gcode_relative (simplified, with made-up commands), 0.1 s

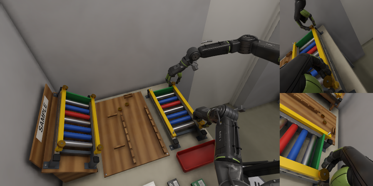R 575 -338 95, 0 -1 -100, 92 38 -1, 28, tips 15 25 125, 24 69 125, 6 68 125, -10 41 63, -22 40 57. L 384 -61 93, 0 1 -100, -59 81 0, 28, tips 15 -25 124, 24 -69 125, 6 -68 125, -10 -41 61, -22 -40 56. Base. Camera 504 471 782, 26 -67 -70, -95 -31 -6

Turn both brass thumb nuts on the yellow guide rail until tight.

T1 G91 G1 X0.2 Y-0.3 Z-0.4 A0.0 B-0.2 C8.1 S28.5
T1 M100 (ring) 0.0 -0.1 1.6
T1 M100 (little) 0.7 -0.1 1.5
T2 G91 G1 X0.0 Y-0.5 Z-0.3 A0.0 B0.3 C8.1 S28.7
